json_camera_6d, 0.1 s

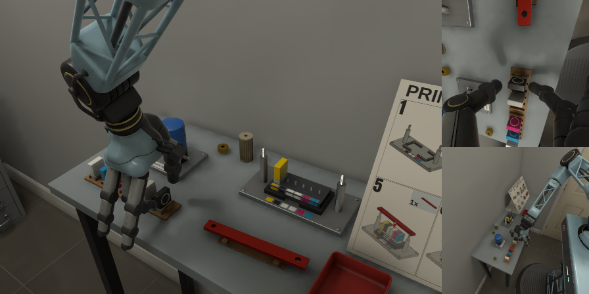R -117 81 748, 20 68 71, -54 68 -50, 49, tips 0 -37 176, 30 124 157, 0 35 178, -30 125 157. Camera 536, -6 -83 -56
{"arm": {"position": [-0.117, 0.081, 0.748], "rotation": [0.821, 0.280, -0.497, -0.535, 0.680, -0.501], "gripper": 0.049, "thumb": [0.000, -0.037, 0.176], "index": [0.030, 0.124, 0.157], "middle": [0.000, 0.035, 0.178], "ring": [-0.030, 0.125, 0.157]}}

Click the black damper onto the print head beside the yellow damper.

{"arm": {"position": [-0.118, 0.087, 0.750], "rotation": [0.821, 0.281, -0.497, -0.536, 0.680, -0.501], "gripper": 0.041, "thumb": [0.000, -0.032, 0.176], "index": [0.030, 0.124, 0.157], "middle": [0.000, 0.031, 0.178], "ring": [-0.030, 0.124, 0.157]}}
